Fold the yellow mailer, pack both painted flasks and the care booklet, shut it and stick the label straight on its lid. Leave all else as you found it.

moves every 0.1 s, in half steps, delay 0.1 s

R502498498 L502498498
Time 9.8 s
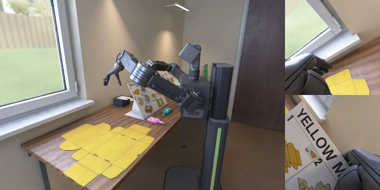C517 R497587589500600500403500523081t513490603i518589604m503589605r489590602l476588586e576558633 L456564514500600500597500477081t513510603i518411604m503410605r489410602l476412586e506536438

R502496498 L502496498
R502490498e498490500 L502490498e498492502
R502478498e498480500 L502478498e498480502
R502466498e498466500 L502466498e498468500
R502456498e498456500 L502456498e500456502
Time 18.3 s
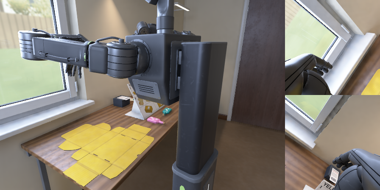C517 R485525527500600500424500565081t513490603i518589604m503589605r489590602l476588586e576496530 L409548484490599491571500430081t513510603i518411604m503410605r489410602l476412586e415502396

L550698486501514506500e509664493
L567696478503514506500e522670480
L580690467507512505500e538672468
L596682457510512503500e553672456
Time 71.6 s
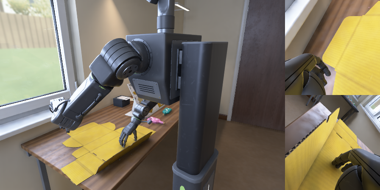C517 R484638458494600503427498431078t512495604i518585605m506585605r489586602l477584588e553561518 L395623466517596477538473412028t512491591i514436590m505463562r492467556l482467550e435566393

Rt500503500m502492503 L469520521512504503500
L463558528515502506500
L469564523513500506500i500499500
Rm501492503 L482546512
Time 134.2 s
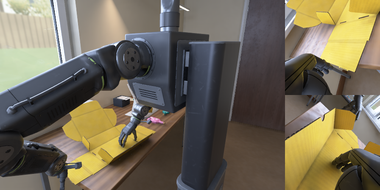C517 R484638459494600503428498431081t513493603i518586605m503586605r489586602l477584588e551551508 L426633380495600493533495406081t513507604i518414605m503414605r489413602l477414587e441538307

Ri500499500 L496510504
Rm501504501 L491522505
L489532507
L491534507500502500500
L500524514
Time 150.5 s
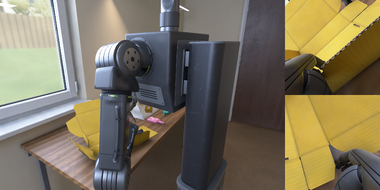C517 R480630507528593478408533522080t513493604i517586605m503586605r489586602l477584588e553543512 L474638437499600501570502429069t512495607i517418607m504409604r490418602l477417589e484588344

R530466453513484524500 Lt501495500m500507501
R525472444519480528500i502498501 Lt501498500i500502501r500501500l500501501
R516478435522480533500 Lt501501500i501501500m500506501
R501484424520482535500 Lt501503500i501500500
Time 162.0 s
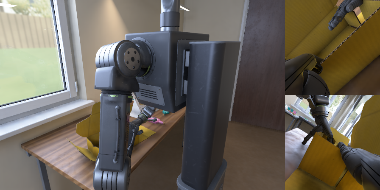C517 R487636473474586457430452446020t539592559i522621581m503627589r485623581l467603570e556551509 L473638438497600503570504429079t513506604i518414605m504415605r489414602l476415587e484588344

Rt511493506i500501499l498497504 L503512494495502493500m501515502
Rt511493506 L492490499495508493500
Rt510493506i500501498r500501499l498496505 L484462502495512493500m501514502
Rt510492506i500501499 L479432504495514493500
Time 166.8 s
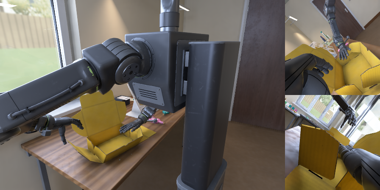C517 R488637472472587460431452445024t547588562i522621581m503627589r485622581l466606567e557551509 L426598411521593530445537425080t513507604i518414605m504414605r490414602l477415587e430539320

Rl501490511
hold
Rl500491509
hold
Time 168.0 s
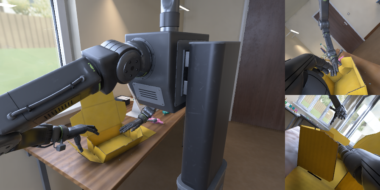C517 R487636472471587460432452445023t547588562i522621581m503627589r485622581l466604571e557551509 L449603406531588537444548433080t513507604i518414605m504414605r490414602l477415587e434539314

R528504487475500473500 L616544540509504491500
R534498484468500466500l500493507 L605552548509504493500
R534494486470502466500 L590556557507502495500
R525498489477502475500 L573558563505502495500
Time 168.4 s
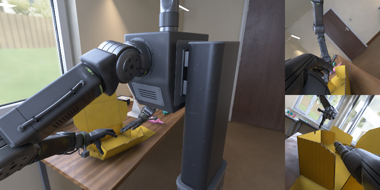C517 R491634470482584450426455450023t547588562i522621581m503627589r485622581l468599577e556548510 L469613415536583542445555437080t513507604i518414605m504414605r490414602l477415587e439553319

L555550563504502496500e517568558
R506502497491500493500 L523536559502502498500
Rl499504496 L494520552
Rl500507493 L472506547
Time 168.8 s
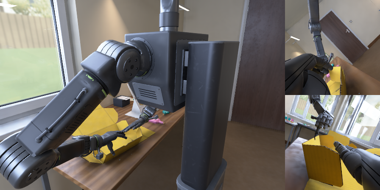C517 R493634469487582444423456454023t547588562i522621581m503627589r485622581l467594581e555548510 L475620425538582543446557439080t513507604i518414605m504414605r490414602l477415587e441563329

R500500498502500500500l500507493 L467500540
R498508502509500507500l500506494 L475498527
R493516505516500516500
R491520505522500521500
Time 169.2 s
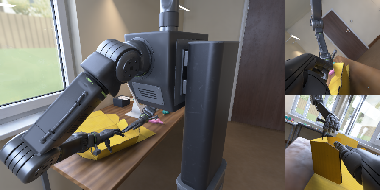C517 R493635469485584447424456452023t546588562i522621581m503627589r485622581l467600576e556549510 L470620430538582543446557439080t513507604i518414605m504414605r490414602l477415587e439564333

R492520503522500521500l499502497 L500500500
R490520499518500516500
R490518497513500512500l500500499
R493512495507500507500l500503497
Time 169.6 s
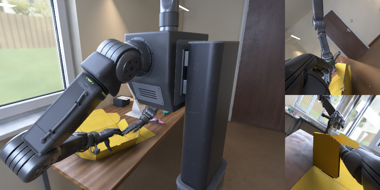C517 R491639470477587456429454447023t546588562i522621581m503627589r485622581l467600575e557551508 L470619431538582543445557439080t513507604i518414605m504414605r490414602l477415587e439565333

hold
R500500498502500502500
Rl500500499
Rl500500499
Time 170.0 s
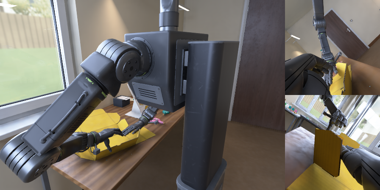C517 R490640470475587458430454446023t546588562i522621581m503627589r485622581l467603572e557552508 L470620431538582543445557439080t513507604i518414605m504414605r490414602l477415587e439565333

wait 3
R502498498 L502500498
hold
hold
R502500498
Le506506497
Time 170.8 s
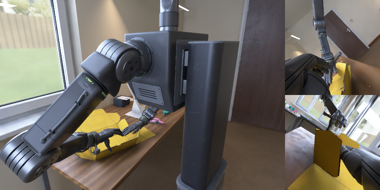C517 R490639470475587458430454446024t546588562i522621581m503627589r485622581l467603571e557552508 L470620431538582543445557439080t513507604i518414605m504414605r490414602l477415587e439565333

Le523518493
L502498498e538530488
Re494496503 Le550538488
L500500496500498500500e554536488
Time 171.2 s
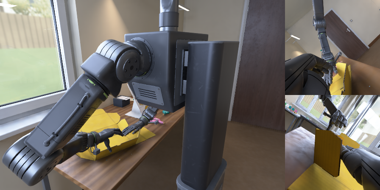C517 R490640470475587458430453446024t546588562i522621581m503627589r485622581l467603571e557552508 L470619431538582543445557439080t513507604i518414605m504414605r490414602l477415587e444568332

L493500493498484502500e543520477
L483500488493470505500e528498463
L480498486491460507500
R502496498500502500500 L476498483489456507500
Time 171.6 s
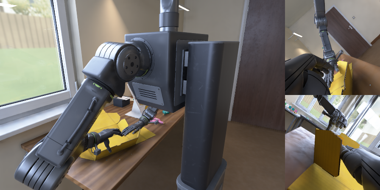C517 R490640470475587458430453446024t546588562i522621581m503627589r485622581l467603571e557552508 L469620430533583544451555432080t513507604i518414605m504414605r490414602l477415587e450570327

R502482502502514500500 L477498487487454507500
R501466506502526500500 L477502491485454506500
R503456510504534500500 L481502494485456506500
R503452510504534500500 L484498498487460505500
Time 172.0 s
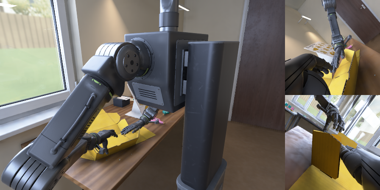C517 R490636470471587461425454452024t547588562i522621581m503627589r485622581l467603571e563550509 L464620428518588544469547417080t513507604i518414605m504414605r490414602l477415587e448564321

R512454518506530499500 L488496501489462505500
R523454527509524495500 L486500500487460505500
R540456541513516491500 L484508498481456504500
R552458554518508488500 L483516494478454501500
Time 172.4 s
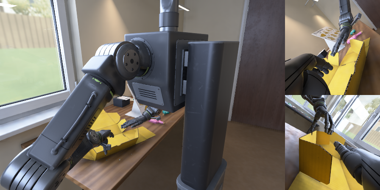C517 R492629474467590470417457464024t547588562i522621581m503627589r486622581l467603571e575545510 L461620428507591540487541410080t513507604i518414605m504414605r490414602l477415587e459570319

R563462564522502486500 L485520494476454501500
R567462566524500485500 L489522495476454501500
R556470553520498486500 L493522495476454499500
R535482532 L496524496476456497500
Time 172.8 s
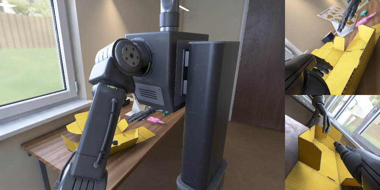C517 R502622485474595482413469461024t547588562i522621581m503627589r486622581l467603571e582532512 L459623427498596529511529405080t513507604i518414605m504414605r490414602l477415587e481579322

L500528496474458495500
L502532496473458493500
L506534497473460491500e581522564
L508536497473460489500e560518559
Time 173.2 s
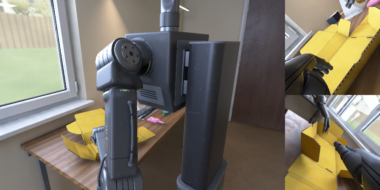C517 R506621488476596485413472459024t547588562i522621581m503627589r486622581l467603571e583530512 L458627427495599516532517407080t513507604i518414605m504414605r490414602l477415587e493583329

L512538497473462489500e536514551
L515542496475466487500e519512543
L517536490481472490500e506506521
L520522480489482495500e495500493
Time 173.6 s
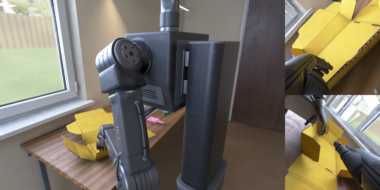C517 R505621488477596485413472459024t547588562i522621581m503627589r486622581l467603571e583530512 L460635426501600499554498416080t513507604i518414605m504414605r490414602l477415587e501586338

L523508473494488497500e491492473
L528502467498488500500e496488461
L532500465500486500500e510484465
L536500464500486500500
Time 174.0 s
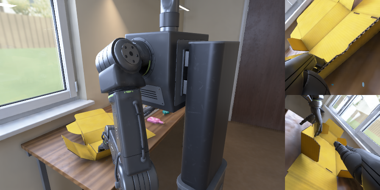C517 R505621488477596485413472459024t547588562i522621581m503627589r486622581l467603571e583530512 L464636423503600496561495421080t513507604i518414605m504414605r490414602l477415587e501585335

L538500466500484500500m500501500
L538500466500484500500e543480477
L529500473500486500500e528484481
L518500482m500502500
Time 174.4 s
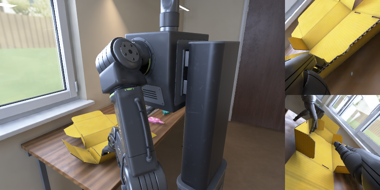C517 R506621488477596485413472459024t547588562i522621581m503627589r486622581l467603571e583530512 L470636416503600496568495427081t513507604i518414605m504413605r490414602l477415587e507581329

hold
hold
hold
hold
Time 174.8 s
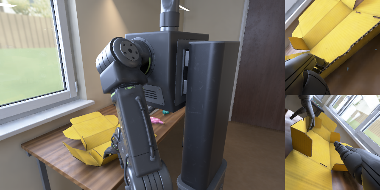C517 R505621488477596485413472459024t547588562i522621581m503627589r486622581l467603571e583530512 L472636415503600496570495429080t513507604i518414605m504414605r490414602l477415587e508581328

Rm500501499
Rt504498501i500498502 Lm499500500
Rt517482511i498491509m500493505r500499500
Rt517457527i497484515m500485512r501489510l501498503
Rt497434538i496478517m500473514r503481515l505492509
Rt460423532i497478514m500474511r503477515l508486513
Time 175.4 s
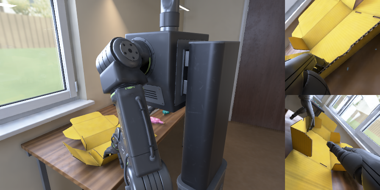C517 R505621488477596485413472459032t561571573i521613590m503620594r486618586l467603572e583530512 L472636415503600496570495429080t513507604i518414605m503414605r490414602l477415587e508581328

Rt454444517i498484508m500478505r503478510l508486512
Rt463466503i499491504l505492506
Rt483484497l502498502 Lm501500500
Rl501500500
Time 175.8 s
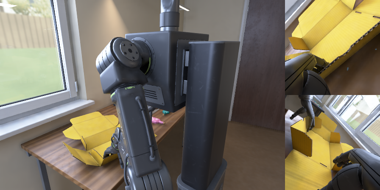C517 R505621488477596485413472459081t518494605i518590604m503590605r490591602l476588586e583530512 L472636415503600496570495429080t513507604i518414605m503414605r490414602l477415587e508581328

Rt497500500m500499500l501500500
R503510488507500495500t498504501r500496500l501497502
R511528475516500484500t499515503i500494502m500496501
R514544463523500475500t499501501i500498501r500498500l500499501
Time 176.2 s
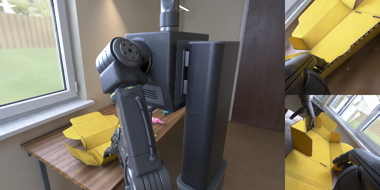C517 R506622487478597487413474459081t513493604i517589604m503589605r490588602l477587586e582530513 L472636415503600496570495429080t513507604i518414605m504414605r490414602l477415587e508581328

R517552458526500471500t500507501i500496501m500496500r500499500l500499500
R515556459526502471500t500494499i501500500m500499500
R512556465521506474500i500501500
R509552475516506482500m500501500 L497498512504506502500
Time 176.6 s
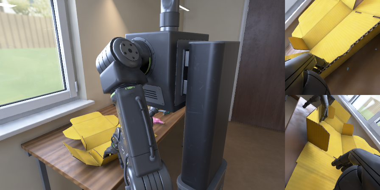C517 R508630482492600499410492457073t513498605i518583606m503585605r490586602l477584588e577533513 L472636415503600496570495429080t513507604i518414605m504414605r490414602l477415587e508581328

R506544485 L492494531507516507500
R503530492504502496500 L488494551507520507500
R500516496 L487496563505518505500
L485504563504514500500e456528545
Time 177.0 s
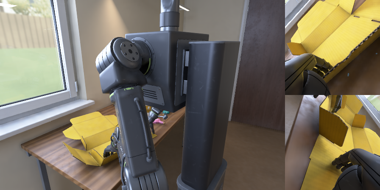C517 R510637479499600506409502459079t513493604i517586605m503585605r490586602l477583589e574538512 L471636421500600499564499423080t513507604i518414605m504414605r490414602l477415587e504583332

L485510557502510500500e449524540
L489518545e452520533
Ri501500500 L492528535
R503494490496504496500 L495524524
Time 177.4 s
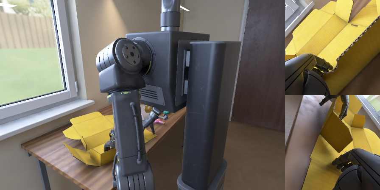C517 R510638479498600506408501460080t513493604i517586605m503585604r490586602l477583589e575539512 L469637430500600500560500420081t513508604i518414605m504414605r490414602l477415587e497587338

R511472477492512497500m501501502 Lm500498501
R507456460490518497500 Lm501495502
R496450447492518499500 L502516500t500499500m501494502
R472462448494514499500m500499499 Lm502493502
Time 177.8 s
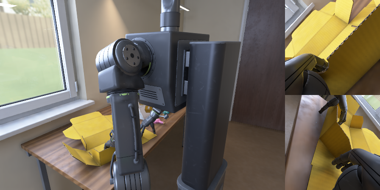C517 R511634476500600503406500465080t513493604i518586605m504586606r490586602l477583588e577538512 L468638432498600502560503420078t513507604i517414605m502419604r490414602l477415587e497587339

R446478462 Lm503492502
R431490468498504500500 Lm503491503
R426496465 Lm503490503
R435498454 Lt500499499m504489502
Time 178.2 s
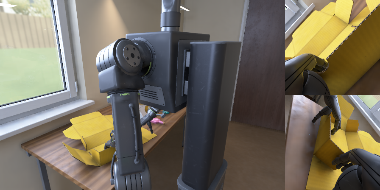C517 R505629468500600500404500471080t513493604i518586605m504585605r490586602l477583588e573540512 L468638432497600502560503420077t513506604i517414605m502419604r490414602l477415587e497587339

R448500442 Lt500497500m504488501
R467500436i499500500 Lm504487501
R481500435e465534486 Lt500497501m504486501
R490500450i500501500
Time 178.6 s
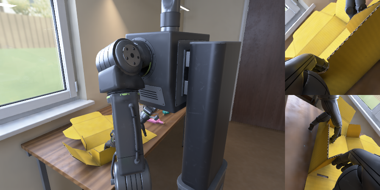C517 R495629458500600500404500471079t513493604i517585606m504585605r490586602l477583588e563548510 L468638432497600503561504421075t513504604i518414605m502418605r490414602l477415587e497587339

Lm505485500
R490488501500508500500 Lt501500500
R479470528500520500500 Lm504490499
R479444542500534500500
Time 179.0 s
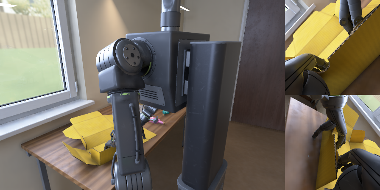C517 R494628454500600500404500473080t513493604i517586605m504585605r490586602l477583588e561549510 L468638432497600503561504420079t513503604i518414605m505407605r490414602l477415587e497587339

R491422543500542500500 Lm501499500
R501418559500538496500i501500499 Lm501504501
R506432587501524490500 Lm500507502
R501454613502510486500 Lm500509502
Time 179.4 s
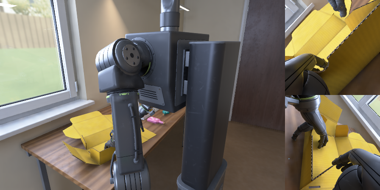C517 R493616462501600500400501494079t513493604i518584606m504585605r490586602l477583588e567542512 L468638432498600502560502420081t513504604i517413605m506402604r490414602l477415587e496587339

R495470626500502484500i500502499e519416524 Lm499512502
R489486630500496484500 Li500502501m499514502
R483502629500494484500 Lm499515503
R482508605501494488500 Lt502499500m498516502
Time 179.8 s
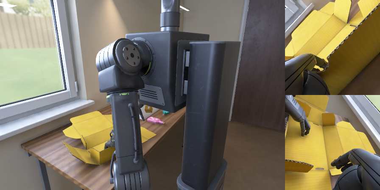C517 R493612483510599500401510495078t513493604i518582606m504585605r490586602l477583588e569530516 L468638433498600502560503420081t513504604i517414605m506404604r490414602l477415587e496587339

R487506563 Li501501500m498518502
Lm498519502
Lm498519502
Lm498518502
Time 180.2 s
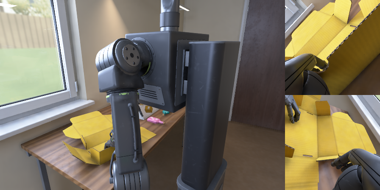C517 R491613494514599501401514493078t513493604i518582606m504585605r490586602l477583588e568527516 L468638433498600502560503420079t514504604i517416606m505409604r490414602l477415587e496587339

R498498498 Lm498518502
R496504500 Li502498499m499518502
R486528502 Lt500499500i502497499m499519502
R478550501500502500500
R472548485500510496500 Li501496498m499519502
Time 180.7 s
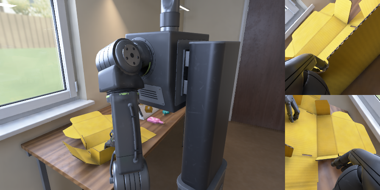C517 R490614494514599501401514493078t513493604i518582606m504585605r490586602l477583588e567528516 L468638433498600503560504420077t514504604i518417606m504412604r490414602l477415587e496587339

R472530467501520492500 Li501496498m499519502
R470508446501532488500 Lt499499500i501495497m499519502
R469494436500540486500 Li501495497m499520502
R466490432499544488500e443530489 Li501493496
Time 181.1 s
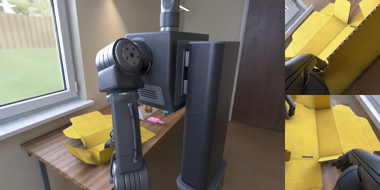C517 R485620489519598499402519505078t513493604i518582606m504585605r490586602l477583588e558536515 L468638433497600503560504420076t514503604i518416606m503412604r490414602l477415587e496587339

R463494435499546492500 Li501493496
R461502441500546498500 Li501496498m499521502
R460510449502546504500 Li499501501
R457516455505546509500i500505498 Li499504502
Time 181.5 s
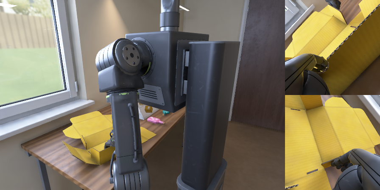C517 R479620479522597492408523531078t513493604i518582606m504585605r490586602l477583588e548542512 L468638433497600503560504420079t513503604i519409603m503413605r490414602l477415587e496587339

R456522461507544513500i500506498
R456528467510544515500 Li500503501
R459530473510538517500i500506497 Li500501501m500522502
R472522483509526513500i501506497e471534472
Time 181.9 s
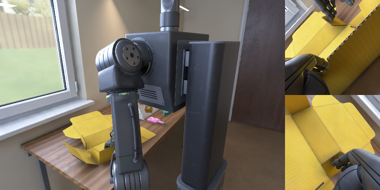C517 R472624473513599491418516554079t513493604i517583606m504585605r490586602l477583588e541551506 L468638433497600503559504420077t513503604i518414605m503413605r490414602l477415587e496587339

R490508485i501506497 Lm500522501
R519488474504498502500i501506497
R545468463502486502500i501505497
R561446463502474504500i501505497
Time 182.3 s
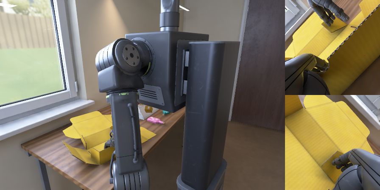C517 R471625469508599494421510560080t513493604i518586605m504585605r490586602l477584588e541553505 L468638433497600503559504420076t513503604i518414605m503414605r490414602l477415587e496587339

R561432475503464506500
R547444495501458512500i500501499e564450538 Lm499522501
R531464514498456516500i500499500
R519484528494456519500
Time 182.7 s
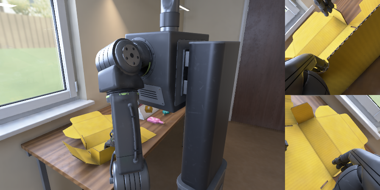C517 R480615466504600496410505544080t513493604i518586605m504585605r490586602l477584588e551546510 L468638433497600503560504420076t513503604i518414605m503413605r490414602l477415587e496587339

R512494536491456521500i500501500 Lm500522500
R510498537491456523500
R508500539491456523500 Lm500523500
R508500539491456525500
